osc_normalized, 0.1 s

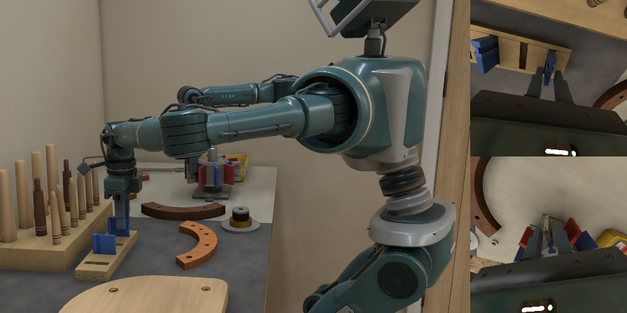R 547 -3 835, -1 -1 -100, 87 -50 0, 24. L 486 368 799, 1 0 -100, 41 -91 1, 21. Base. Camera -347 1281 1271, 49 -84 -25, -86 -50 1

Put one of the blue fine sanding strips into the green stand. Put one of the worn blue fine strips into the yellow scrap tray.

[0.000, 0.000, 0.000, 0.000, 0.000, 0.000, 1.00, -0.001, 0.001, -0.006, 0.000, 0.000, 0.000, 1.00, 0.000, 0.000, 0.000]
